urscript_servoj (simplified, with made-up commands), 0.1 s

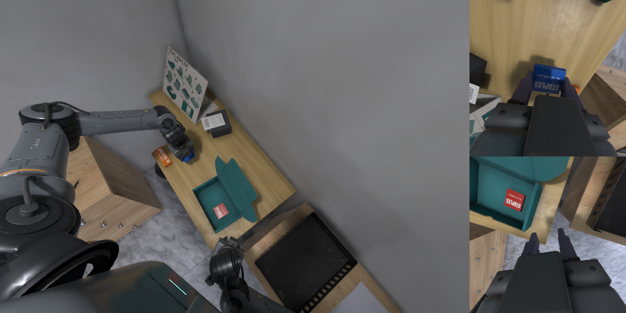R joints 18 20 -103 116 47 -90 47, 167 23 152, 22 8 -97, 15 -99 -5, 40. L joints 36 64 -73 89 -55 -21 2, 363 426 97, 1 1 -100, -97 23 -1, 57. Torso joints 633. Base. Head 35 68. Camera 207 33 941, 31 22 -93, 57 -82 0
right: servoj([0.3171, 0.3545, -1.7959, 2.0165, 0.8274, -1.5748, 0.8201])
right: rq_move(146)
left: servoj([0.6311, 1.1202, -1.2793, 1.5618, -0.9639, -0.3625, 0.0351])
left: rq_move(101)
set_torso([0.633])
set_base([0.000, 0.000, 0.0000])
set_head([0.6085, 1.1852])

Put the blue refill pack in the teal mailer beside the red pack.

right: servoj([0.3181, 0.3547, -1.7966, 2.0168, 0.8275, -1.5748, 0.8204])
left: servoj([0.6209, 1.0998, -1.2893, 1.7212, -1.0127, -0.4625, 0.0874])
left: rq_move(109)
set_base([0.000, 0.000, 0.0004])
set_head([0.6065, 1.1853])
